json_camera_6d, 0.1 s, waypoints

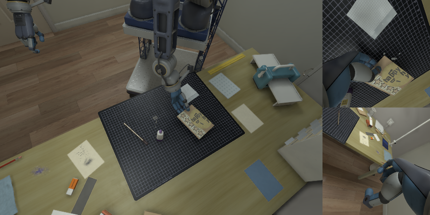R -458 -230 620, -4 48 88, 9 88 -47, 30, tips 13 10 91, 13 68 91, 5 36 62, -8 34 55. L 115 10 684, 63 77 -4, 24 -25 -94, 0, tips 16 -49 98, 18 -58 106, 4 -59 105, -10 -60 102. Camera 666, 5 -48 -88
{"right": {"position": [-0.458, -0.230, 0.620], "rotation": [0.995, -0.057, 0.077, 0.087, 0.876, -0.475], "gripper": 0.030, "thumb": [0.013, 0.010, 0.091], "index": [0.013, 0.068, 0.091], "middle": [0.005, 0.036, 0.062], "ring": [-0.008, 0.034, 0.055]}, "left": {"position": [0.115, 0.010, 0.684], "rotation": [0.736, -0.583, 0.344, 0.242, -0.247, -0.938], "gripper": 0.000, "thumb": [0.016, -0.049, 0.098], "index": [0.018, -0.058, 0.106], "middle": [0.004, -0.059, 0.105], "ring": [-0.010, -0.060, 0.102]}}

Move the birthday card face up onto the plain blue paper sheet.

{"right": {"position": [-0.459, -0.230, 0.620], "rotation": [0.995, -0.057, 0.077, 0.087, 0.876, -0.475], "gripper": 0.030, "thumb": [0.012, 0.011, 0.090], "index": [0.013, 0.068, 0.091], "middle": [0.005, 0.036, 0.063], "ring": [-0.008, 0.034, 0.055]}, "left": {"position": [0.183, 0.060, 0.662], "rotation": [0.765, -0.554, 0.328, 0.228, -0.244, -0.943], "gripper": 0.000, "thumb": [0.016, -0.052, 0.096], "index": [0.018, -0.055, 0.106], "middle": [0.003, -0.059, 0.106], "ring": [-0.010, -0.060, 0.102]}}
